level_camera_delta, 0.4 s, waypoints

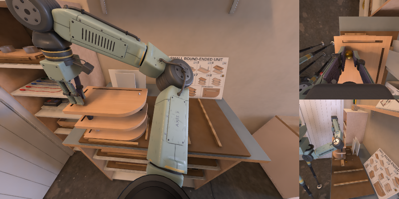R -269 237 296, -11 99 1, 8 0 100, 20. Base. Head 5 40. Camera 489, 0 64 77, 100 0 0

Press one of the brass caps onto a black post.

R500505500500500500480 B500500500
